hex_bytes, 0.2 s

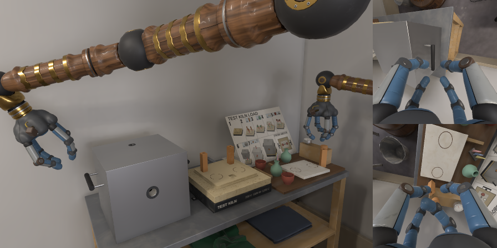R 647 421 1212, -1 100 0, 8 0 100, 0, tips 0 -27 179, 32 0 179, 0 -24 133, -32 0 179. L -423 301 781, 40 89 22, -20 32 -93, 47, tips 0 34 179, 34 0 178, 0 -34 178, -34 0 178. Base. Camera 600, -1 26 97, 100 5 0

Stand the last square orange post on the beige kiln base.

6F08478A68087FB83BFFF8008008008008008008008008008008008008077FC7FF800800800C12800800800800800800800800800800800800800800800
